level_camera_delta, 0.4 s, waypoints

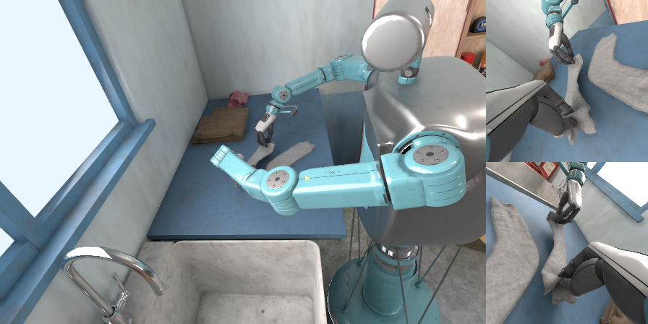R -25 719 1039, -7 100 -5, -84 -9 -53, 0, tips 15 36 125, 22 48 125, 4 47 125. L -130 718 842, 1 100 9, -6 9 -99, 0, tips 15 -34 125, 21 -49 125, 5 -48 126. Base. Camera 1634, -11 61 79, 99 17 0

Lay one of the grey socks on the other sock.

R603506496t506540478i495473484m501487492 L610507494500490499500t506460478i496526485m501514491 B500500500
